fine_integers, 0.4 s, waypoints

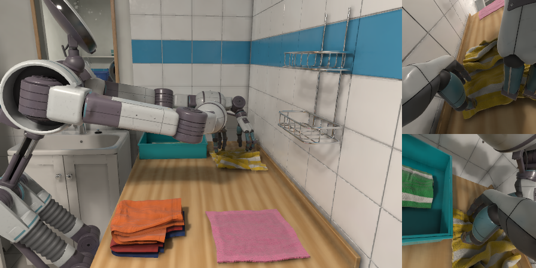R 806 273 49, 0 -1 -100, 59 81 0, 56, tips 21 20 153, 30 96 154, 6 96 154. L 960 275 50, 0 -1 -100, -26 97 -1, 56, tips 21 -20 153, 30 -96 155, 5 -97 154. Base. Camera 365 -1188 543, 22 94 -26, 97 -22 1
80551,27276,4916,9692,29807,-117,5593,2126,1972,15299,3015,9596,15435,585,9614,15412,95981,27528,5022,4091,-31143,83,5637,2117,-1957,15300,3006,-9612,15461,538,-9657,15419,0,0,0

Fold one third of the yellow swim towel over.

80493,26647,2324,9700,29833,140,5584,2143,1915,15291,3006,9609,15412,580,9638,15397,95980,27610,2337,4098,-31143,82,5622,2112,-1941,15304,2936,-9599,15460,537,-9664,15414,-7,-6,3
